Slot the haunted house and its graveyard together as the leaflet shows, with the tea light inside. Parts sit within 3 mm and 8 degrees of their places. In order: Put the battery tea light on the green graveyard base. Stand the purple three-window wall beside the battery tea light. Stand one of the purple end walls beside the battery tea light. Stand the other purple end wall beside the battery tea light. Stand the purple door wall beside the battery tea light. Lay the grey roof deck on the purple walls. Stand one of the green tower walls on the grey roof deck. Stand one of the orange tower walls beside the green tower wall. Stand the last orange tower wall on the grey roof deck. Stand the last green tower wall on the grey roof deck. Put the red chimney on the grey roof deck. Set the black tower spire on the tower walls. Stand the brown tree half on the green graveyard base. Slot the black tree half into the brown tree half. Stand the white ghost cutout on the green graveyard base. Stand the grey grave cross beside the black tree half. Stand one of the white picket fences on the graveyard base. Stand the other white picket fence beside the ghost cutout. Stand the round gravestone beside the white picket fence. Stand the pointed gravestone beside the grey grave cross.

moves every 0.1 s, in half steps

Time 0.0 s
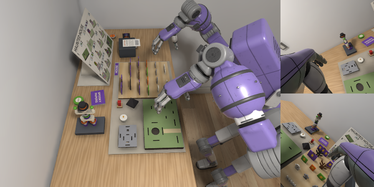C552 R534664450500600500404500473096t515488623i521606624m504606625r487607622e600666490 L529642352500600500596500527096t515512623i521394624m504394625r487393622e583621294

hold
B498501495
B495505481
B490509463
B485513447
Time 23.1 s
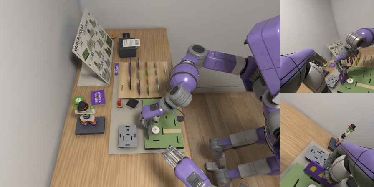C552 R511699361494600500400494498000t515540624i523555625m506555625r490542556e568660432 L536666307490582557568547444096t515512623i521394624m504394625r487393622e619666241

hold
R499502502502498501500
R502504501504496502500
R504506500504496505500
R503506499
R500506500
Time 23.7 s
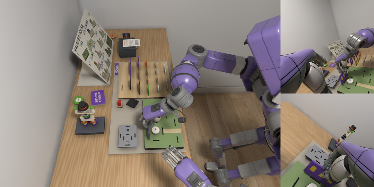C552 R511700361491600503400491496000t515540624i523555625m506555625r490542556e568660432 L536666307490582557568547444096t515512623i521394624m504394625r487393622e620666241

R500506500
R500506500
R500506500
R500506500
R500508500
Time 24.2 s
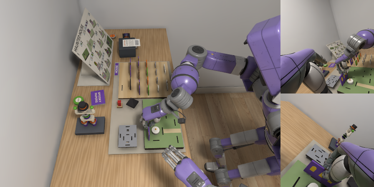C552 R511701361491600502400492496000t515540624i523555625m506555625r490542556e568661432 L536666307490582557568547444096t515512623i521394624m504394625r487393622e620666241

R499510502
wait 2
Rt500509497i499495498r500501500
Rt500504499i500498499m500498499
Rt500499500i500501500m500501500r500499500
Rt500499500i500501500r500499500
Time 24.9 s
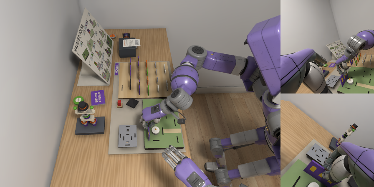C552 R511702362491600502400492496002t515539624i523556625m506556625r490542556e568662432 L536666307490582557568547444096t515512623i521394624m504394625r487393622e620666241

Rt500498500i500502500m500502500
Rt500498500i500502500m500502500
Rt500497500i500504500m500504500
Rt500497500r500499503
Rt500497500r500499505
Rm500501500r500499505
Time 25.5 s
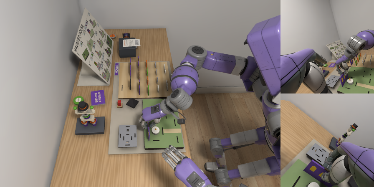C552 R511703362491600503400492496010t515535624i523560625m506560625r490541559e568662432 L536666307490582557568547444096t515512623i521394624m504394625r487393622e620666241

R500498500t500498500r500499506
R501482498r500499505
R501462503i500501500m500501500
R496454529r500500502e508470520
R489458564500502500500
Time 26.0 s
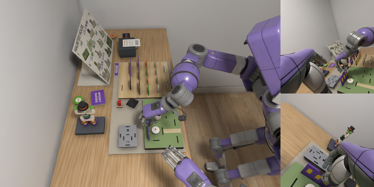C552 R511696364491600503400491496013t515533624i523561625m506561625r490540565e569658434 L536666307490582557568547444096t515512623i521394624m504394625r487393622e620666241

R486472589
R485484600498500499500t500499500
R483494604499500497500
R483498604499502497500e535504567
R484502606e537506564
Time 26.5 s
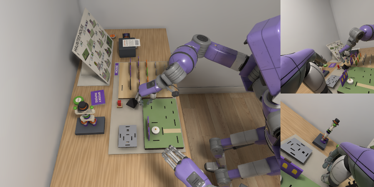C552 R507692389492600502400492497014t515532624i523561625m506561625r490540566e576658452 L536666307490582557568547444096t515512623i521394624m504394625r487393622e620666241

R484504606498502499500e539510560
R483510608e541510557
R483510604498500499500
R485514600
R485518591499502497500
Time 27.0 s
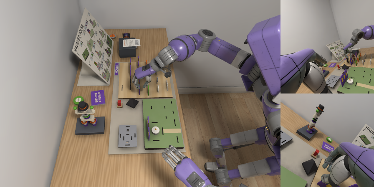C552 R502694417493600501400493497014t515532624i523561625m506561625r490540566e587661466 L536666307490582557568547444096t515512623i521394624m504394625r487393622e620666241

R489522569
R493524544
R496516521
R498506508
hold
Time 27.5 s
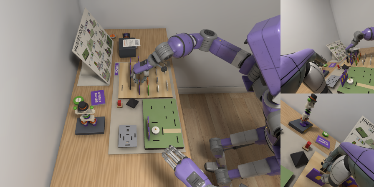C552 R501699428494600500400494498014t515532624i523561625m506561625r490540566e590664470 L536666307490582557568547444096t515512623i521394624m504394625r487393622e620666241

R500500500
hold
hold
R498516499
R496532498497498501500t500502500i500498500m500498500
R498534499t500505500i500496500m500495500
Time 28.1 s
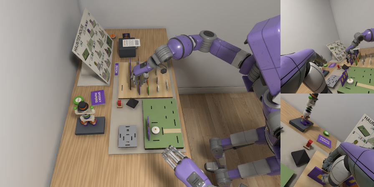C552 R500703427494600499400494498012t515533624i523560625m506560625r490540566e590666470 L536666307490582557568547444096t515512623i521394624m504394625r487393622e620666241

R500520500i500496500e504502505
R501510498t500504500i500496500m500495500
Rt500504500i500496500m500495500
Rt500504500i500496500m500495500
Rt500501500i500495500m500499500
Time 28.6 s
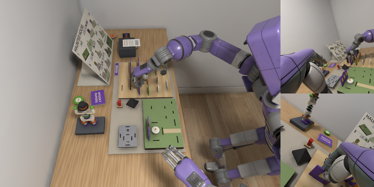C552 R500705427494600499400494498002t515538625i524554626m506554626r490540566e590666470 L536666307490582557568547444096t515512623i521394624m504394625r487393622e619666241

Rt501503499i500499500m500498499
Rt501508497i499498499m500496498r500500499
Rt501513496i499496498m500494497r500500497
Rt501513495i499495497
Rt501513496i499494498m499493497r500500497
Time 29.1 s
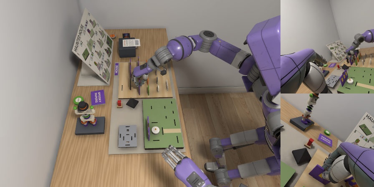C552 R500705427494600499400494498000t515539624i524554625m507554626r490540563e590666470 L536666307490582557568547444096t515512623i521394624m504394625r487393622e619666241

Rr500500497
Ri498494498
R500496500r500500497
R502480496500498500500
R505464489500492500500r500501497
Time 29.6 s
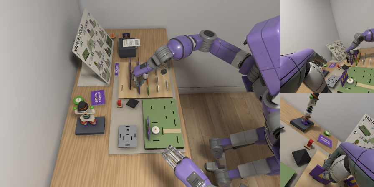C552 R500702427494600499400494496000t515539624i523554625m506553626r490540559e590665470 L536666307490582557568547444096t515512623i521394624m504394625r487393622e619666241

R517458466500480500500
R529460443500470500500
R535466432500464500500r500501499
R533476431500464500500
R531482435500464500500e491492491
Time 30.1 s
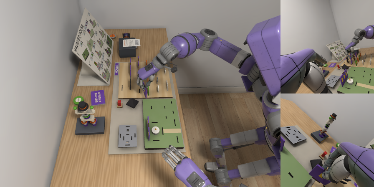C552 R507694413494600498404493472000t515539624i523554625m506553626r490542557e589663469 L536666307490582557568547444096t515512623i521394624m504394625r487393622e619666241

R529484434500462500500r499501499e489490487
R528486436500462500500e487494486
R528488438500462500500e487498486
R527490439499462497500e482502482
R527486439498462499500e481496479
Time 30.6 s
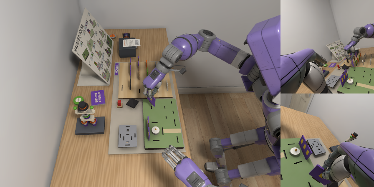C552 R515690395495600496422494438000t515539624i523554625m506553626r489543556e586661466 L536666307490582557568547444096t515512623i521394624m504394625r487393622e620666241

R525494443500464500500
R524492440500464500500
R522496439500464500500
R520496439500462500500
R520498439498464499500
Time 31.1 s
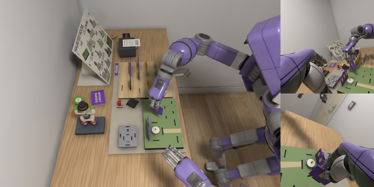C552 R522688379496600495447494415000t515539624i523554625m506553626r489543556e580662459 L536666307490582557568547444096t515512623i521394624m504394625r487393622e620666241

R521498437498464499500
R519502436500464500500
R517504432500462500500e470500449
R512510428500462500500
R506516427500462500500
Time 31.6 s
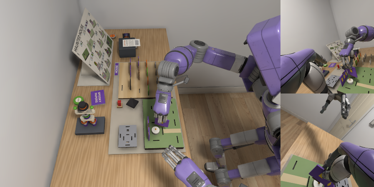C552 R526690361498600494478494403000t515539624i523554625m506553626r489543556e573663446 L536666307490582557568547444096t515512623i521394624m504394625r487393622e619666241

R496526433500466500500
R484536440500468500500
R475538460500474500500
R474534480500482500500
R483518494499490502500
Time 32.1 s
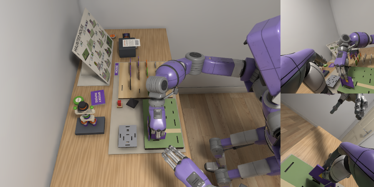C552 R521698350500600494502494400000t515539624i523554625m506553626r489543556e567668429 L536666307490582557568547444096t515512623i521394624m504394625r487393622e619666241

hold
hold
hold
hold
R497504501500496500500
R495506502500492500500
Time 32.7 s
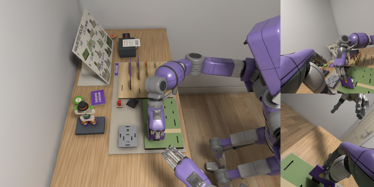C552 R521698350500600493504493400000t515539624i523554625m506553626r489543556e567669428 L536666307490582557568547444096t515512623i521394624m504394625r487393622e619666241

R495506502500492500500
R497506501
R500506500
R500504500
R500504500
